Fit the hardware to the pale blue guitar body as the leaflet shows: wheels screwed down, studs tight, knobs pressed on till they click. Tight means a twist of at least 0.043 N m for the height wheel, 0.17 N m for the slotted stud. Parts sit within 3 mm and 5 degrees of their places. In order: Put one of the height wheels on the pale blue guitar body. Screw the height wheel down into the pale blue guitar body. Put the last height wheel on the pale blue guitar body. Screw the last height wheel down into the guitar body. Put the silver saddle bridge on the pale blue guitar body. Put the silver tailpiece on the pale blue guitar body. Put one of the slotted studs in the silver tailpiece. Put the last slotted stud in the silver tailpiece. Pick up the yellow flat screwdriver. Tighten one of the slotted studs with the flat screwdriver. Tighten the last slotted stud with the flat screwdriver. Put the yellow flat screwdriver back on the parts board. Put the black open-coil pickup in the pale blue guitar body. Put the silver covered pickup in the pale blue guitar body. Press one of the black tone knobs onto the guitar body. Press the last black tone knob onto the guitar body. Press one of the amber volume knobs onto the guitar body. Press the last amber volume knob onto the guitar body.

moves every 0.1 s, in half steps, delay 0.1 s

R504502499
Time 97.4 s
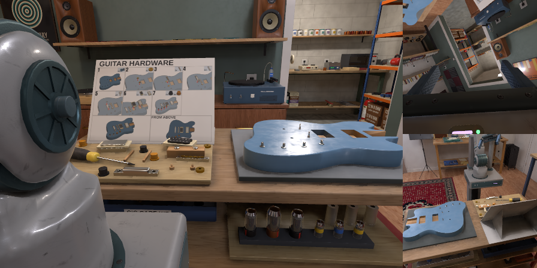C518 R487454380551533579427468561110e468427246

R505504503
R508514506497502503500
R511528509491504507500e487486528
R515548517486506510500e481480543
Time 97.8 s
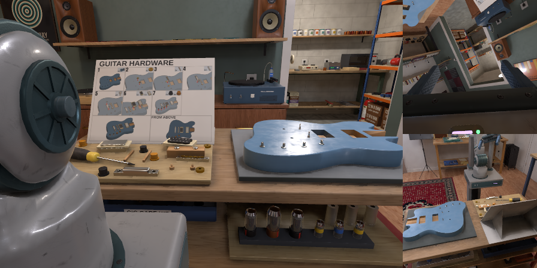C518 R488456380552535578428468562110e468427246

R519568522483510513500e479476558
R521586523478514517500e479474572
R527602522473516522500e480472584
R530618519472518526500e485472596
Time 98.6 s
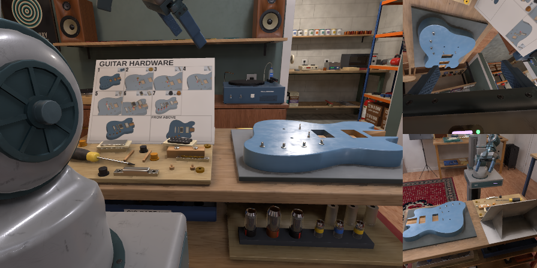C518 R497498387549575545457475587110e463417278

R524640483472530541500
R517632479474532541500
R511620474478532539500e546514589
R507610473482532538500e550518575
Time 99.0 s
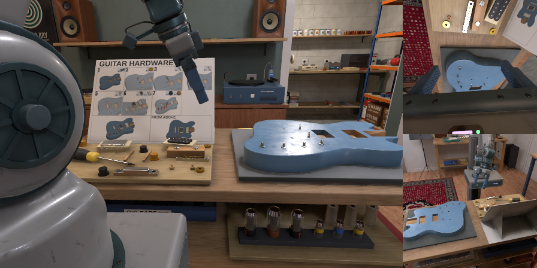C518 R501527383532593519484485598110e471418302

R505596474483530536500e551520563
R498582478486528533500e544520552
R497566482489524528500
R498552484491520521500
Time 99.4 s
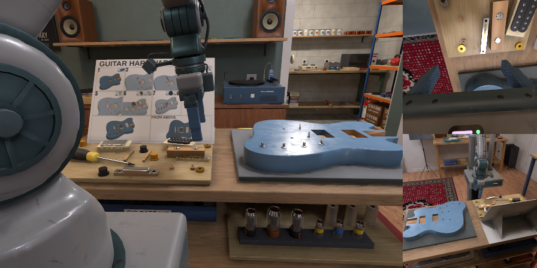C518 R501546378510599504509496600110e485423317

R497538488494514516500
R498524492497510511500
hold
R504504499
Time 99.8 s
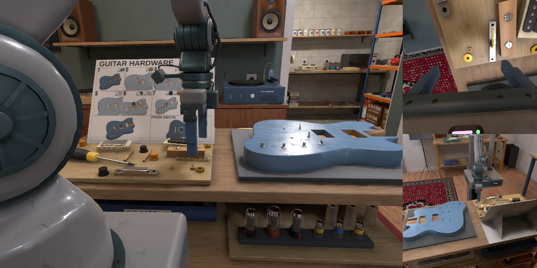C518 R500553376500600499518501598110e492426322

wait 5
R504502501
hold
hold
hold
R503512497500500500460
R505522496500500500460
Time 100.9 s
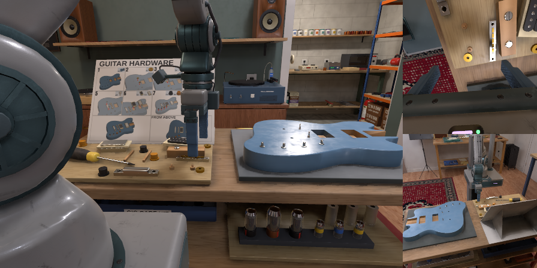C518 R500553376500600499518501598110e493427322

R505526496500502500460
R503524497500502500460
R503524497500500500467
R503524497
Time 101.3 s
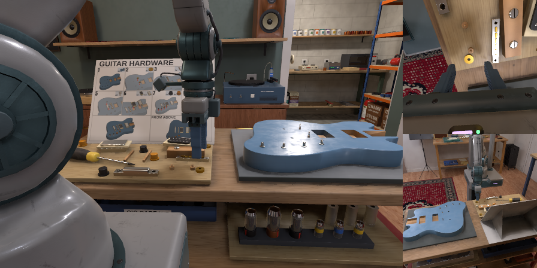C518 R501557375500600499519501598036e495428325

R504524499
R504524499
R504524499
R502524499
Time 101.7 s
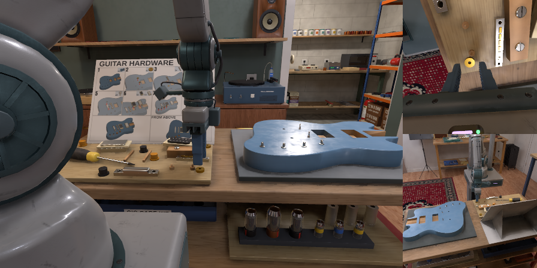C518 R501562375500600499519501598032e497430328

R502520499
R502518499
R504514499
R504512499
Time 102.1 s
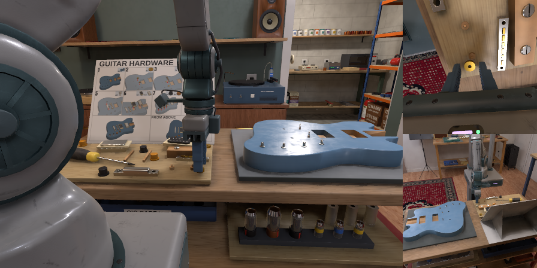C518 R501566375500600499519501598032e498432331

R502510501
R502508501
R502506501
hold
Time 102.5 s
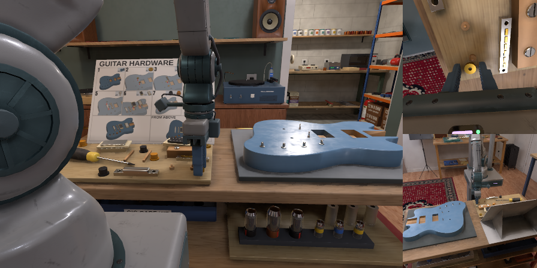C518 R501568375500600499519501598032e499433332

hold
R504502501
R504502501500502500485
hold
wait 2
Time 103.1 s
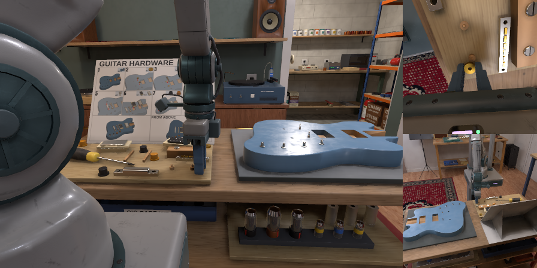C518 R501568375500600500520500598019e498433332

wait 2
R502482499
R502460499500498500500
R507442502502492499500
R514434506507488494500
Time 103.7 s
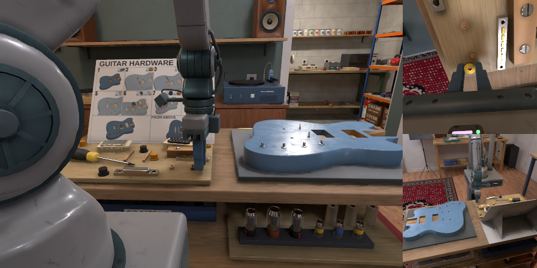C518 R501564375500600500519500598019e497431329

R538432516518482484500
R563436526529478477500
R593448536533474470500
R616464542533472468500
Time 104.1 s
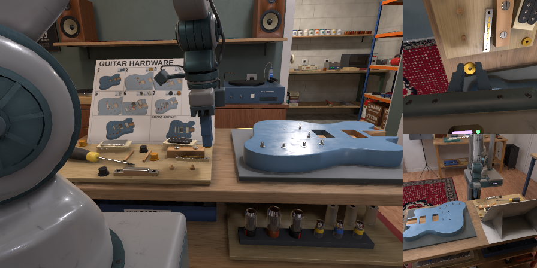C518 R508549378510599513506486599019e491424317

R621482545522472475500
R622494543508472483500
R621500541497472488500
R618502538490472493500
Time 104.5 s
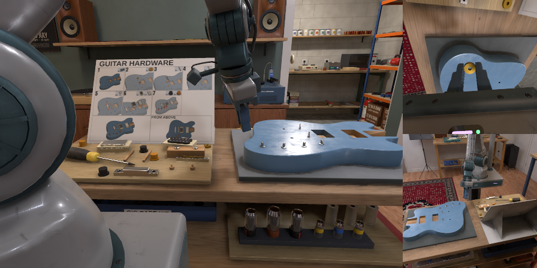C518 R531544387522592532483472594019e498426316

R611504533480474502500
R601506528470474511500
R590508525466476518500
R581506523466478520500
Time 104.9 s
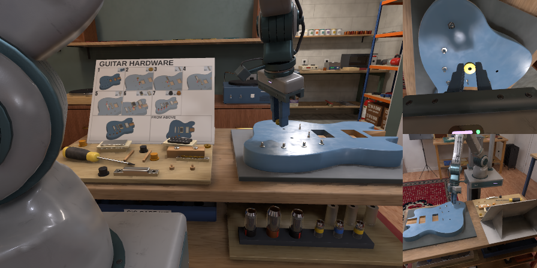C518 R554545394516596522464485592019e518437318

R572504519472482518500
R563502518479484514500
R552500515488488508500
R543502513495490504500
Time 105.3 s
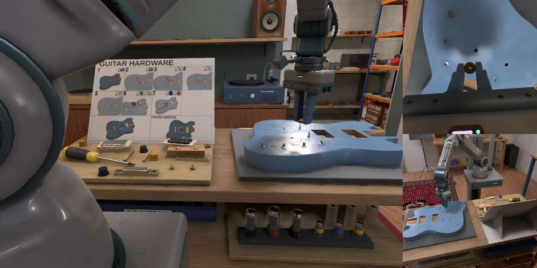C518 R569546398501600503452498588019e532453327

R527502509498494501500
hold
hold
hold
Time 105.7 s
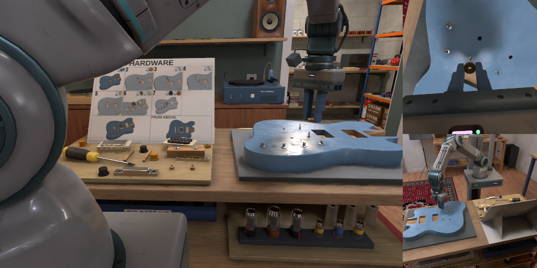C518 R574546400500600500448500585019e535459329

hold
hold
R505502503
hold
hold
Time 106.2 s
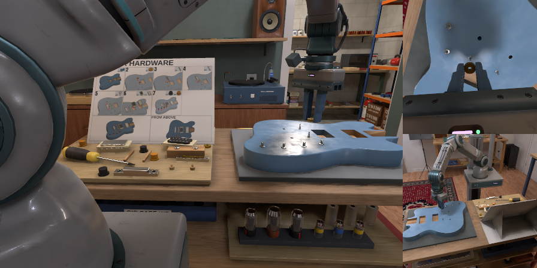C518 R574545400500600500448500586019e535459329

R503502503
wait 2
R503512503
R503524503
R503530503
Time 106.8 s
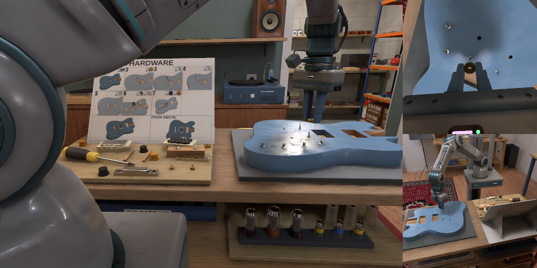C518 R574547400500600500448500586019e535459330

R504526501498500501500
R504522501
R503520503
R503518503
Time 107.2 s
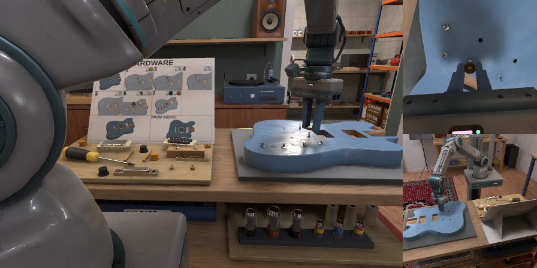C518 R574552400500600499448501586019e536462331

R502514501
R504514501
R505512503
R503510503
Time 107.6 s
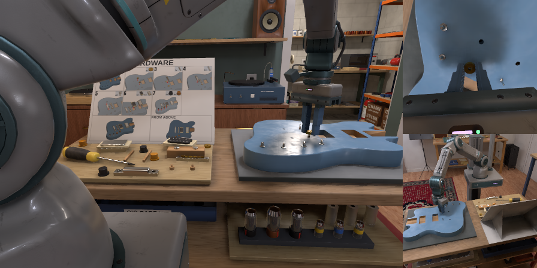C518 R574555400500600499448501586019e537463331

R503508503
hold
hold
hold
R504502501500546500500
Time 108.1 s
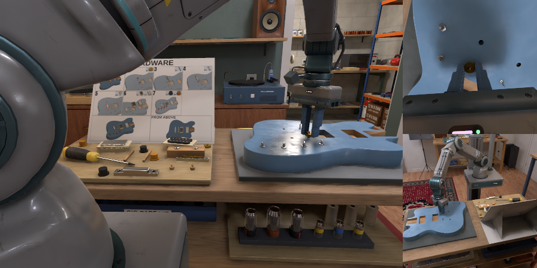C518 R574555400500600499448501586019e537463332

R504504501500592500500
R504502499499612498500
R502502501499614498500
R502502501499614498500
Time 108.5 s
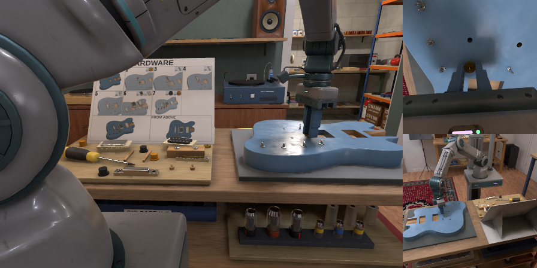C518 R574556400500600499498501600019e534462334

R502502501500614500500
R502502501500614500500
R502502501499614498500
R502502501498614499500
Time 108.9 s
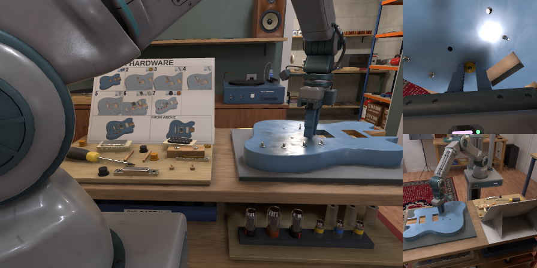C518 R574556399500600500573500568019e530460338

R503502503498614501500
R503502503500614500500
R503502503499614498500
R504502505499614498500
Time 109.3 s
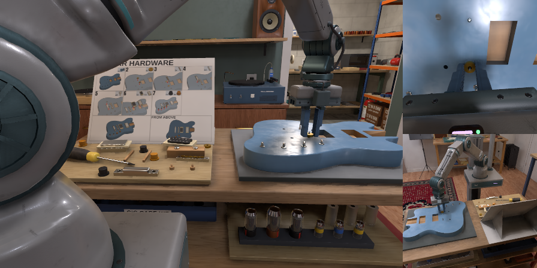C518 R574556399500600499600500492019e524459343

R504502505499614498500
R504502505499614498500
R504502505499614498500
R504502505500614500500
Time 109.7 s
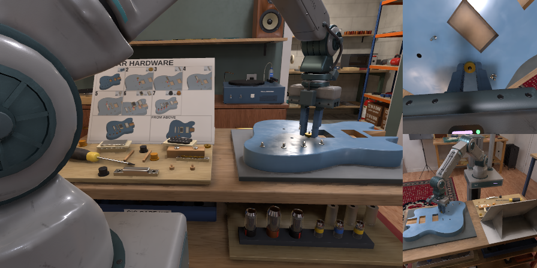C518 R573556399500600499561499421019e519459349

R505502505500614500500
R505502505499614498500
R505502505499614498500
R507502504499614498500
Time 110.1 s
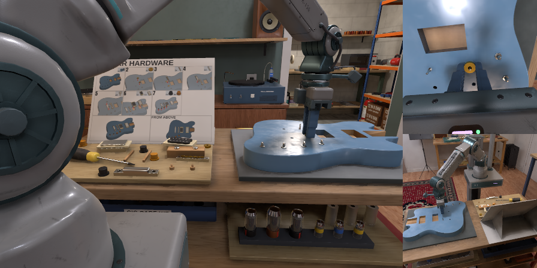C518 R573556400500600499483499402019e515461354

R507502504499614498500
R507502504499614498500
R507502504499614498500
R507502502499614498500
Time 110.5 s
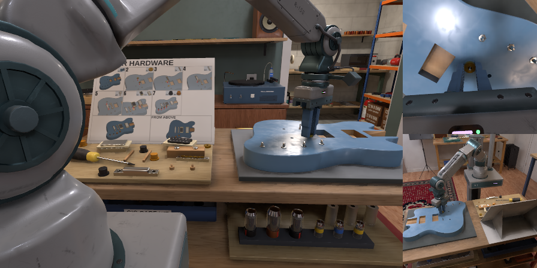C518 R573556400500600499415499447019e511464358

R507502502499606498500
R507502502500568500500
hold
hold
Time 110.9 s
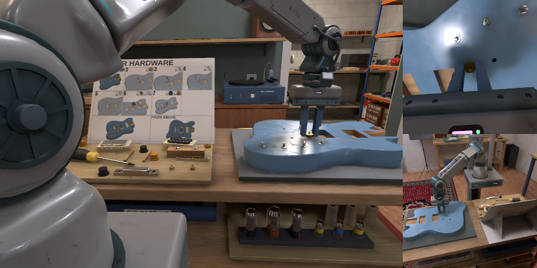C518 R574556400499600500401499514019e507466362

hold
R504502501499450498509
R504502499499400498500
R503502497500378500500
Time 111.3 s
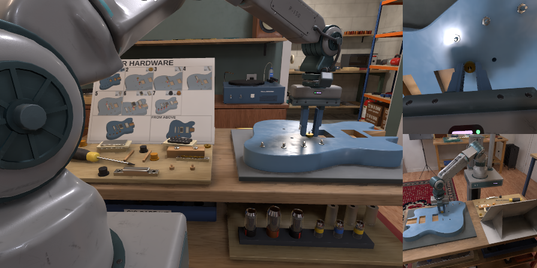C518 R574556400500600499400500504021e508466362

R502502499501376502500
R502502501501378502500
R505502503500378500500
R504504501500378500500
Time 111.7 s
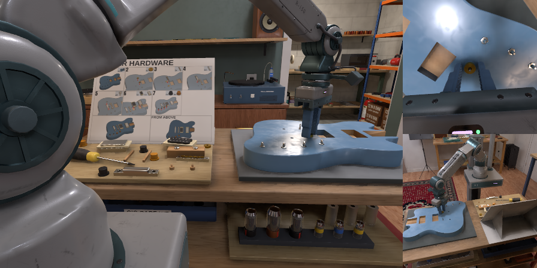C518 R574556400500600500434500425028e512462356

R502504501498378501500
R502502501498378501500
R503502503501378502500
R505502503501378502500
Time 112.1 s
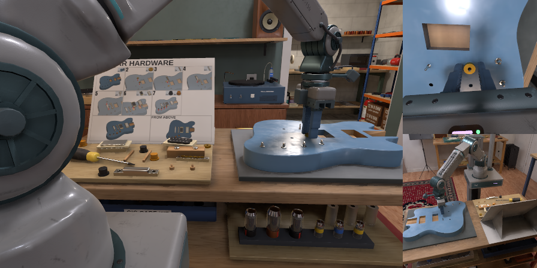C518 R574556400501600499517499402028e517460351

R505502503501378502500
R502502501500378500500
R502502501500378500500
R502502501499378502500
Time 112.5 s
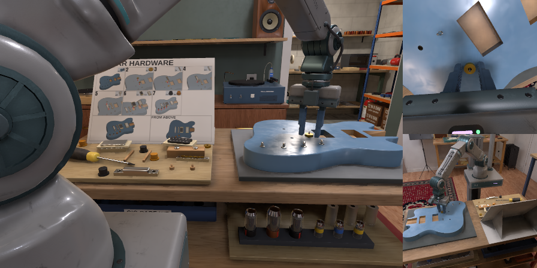C518 R574556400501600500587499452028e522459346

R505504503499380502500
R505504503500380500500
R502502501500378500500
R502502501501378502500
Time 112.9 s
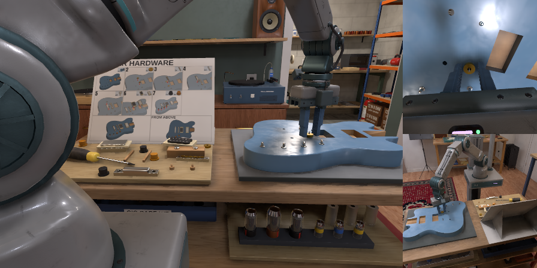C518 R574556400500600500593500537028e527459341

R503502503501378502500
R505504503501378502500
R502502501500378500500
R502502501500378500500
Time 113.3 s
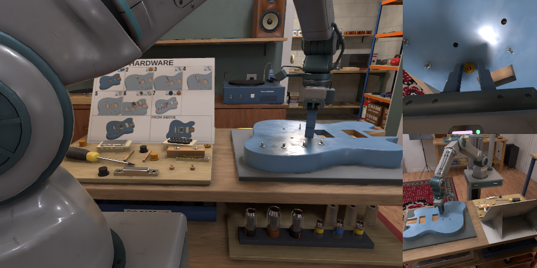C518 R574556400500600500530500596028e532461336

R502502501500394500489
R504504501501478502500
R505504503500566500500
R505504503500612500500
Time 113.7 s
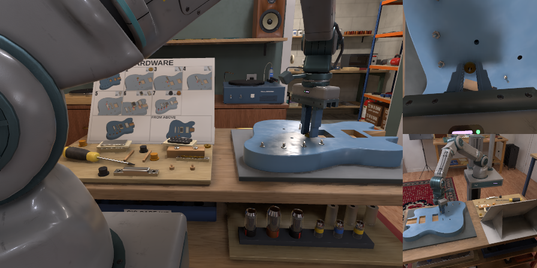C518 R574555400500600500470500595020e536462332

R505504503500622500500
R505504503500624500500
R505504503499622498500
R505504503499622498500
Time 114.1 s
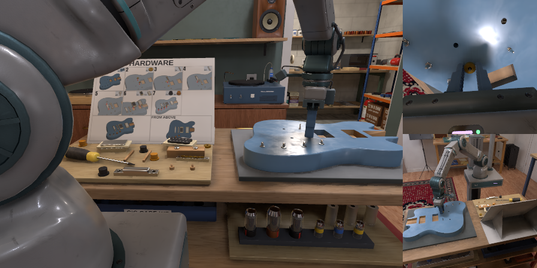C518 R574555400500600500551500586020e531460337

R505504503499622498500
R505504503499622498500
R505504503500622500500
R505504503500622500500
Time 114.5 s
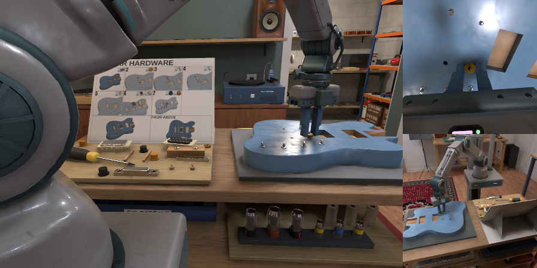C518 R574556400501600500599500514020e525459342

R505504503499622498500
R505504503499622498500
R504504501500620500500
R504504501500620500500
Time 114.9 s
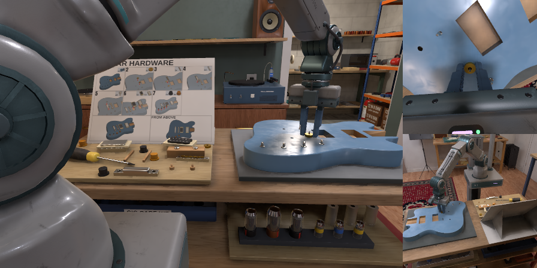C518 R574556400501600499573499432020e520459348

R504504501499622498500
R504504501499622498500
R502504501500622500500
R502504501500622500500
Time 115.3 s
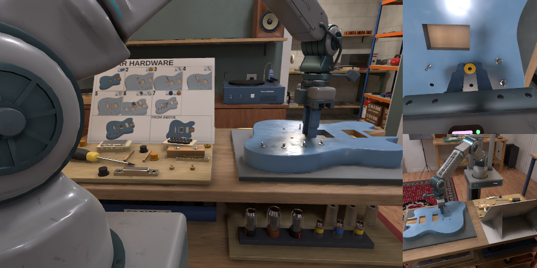C518 R574556400501600500494500400020e515460353

R502504501498622501500
R504504501498622501500
R504504501499620498500
R504504501499620498500
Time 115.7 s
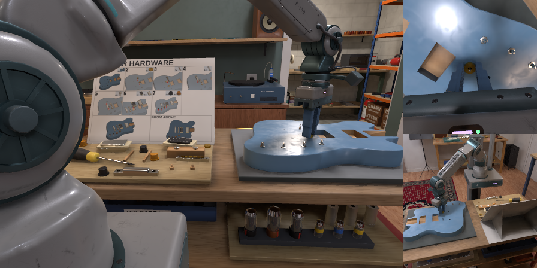C518 R574556400499600499419499442020e511463358

R505504503499614498500
R505504503498574501500
hold
R505504503500504500500
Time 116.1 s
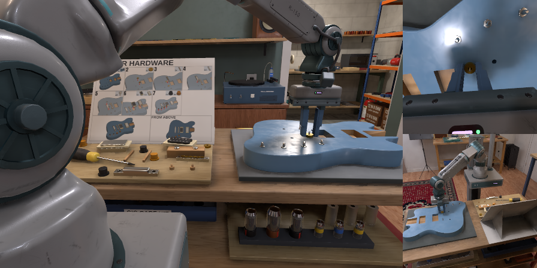C518 R574556400500600499401500513020e507466362

hold
R505504503499490498515
R505504503500450500508
R502504501500404500500
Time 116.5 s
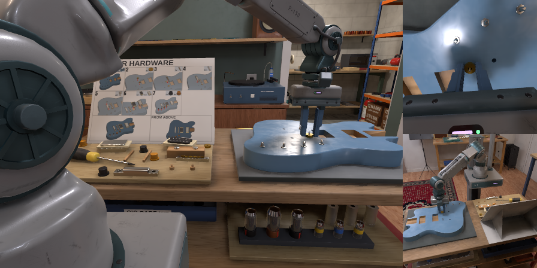C518 R574556400500600499401500513028e507466362

R504502501500382500500
R502502501501378502500
R503502503501378502500
R505502503501378502500
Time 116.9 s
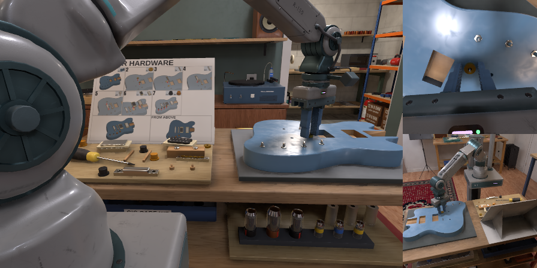C518 R574556400500600499420500440028e511463358

R503502503500378500500
R503502503500380500500
R502502501501380502500
R504502501501378502500
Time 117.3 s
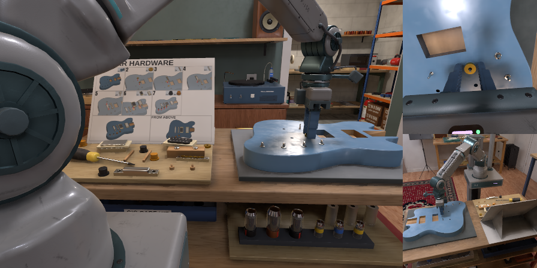C518 R574556400501600499496499400028e515460353

R504504501500378500500
R503502503500378500500
R502502501498378501500
R504502501498378501500
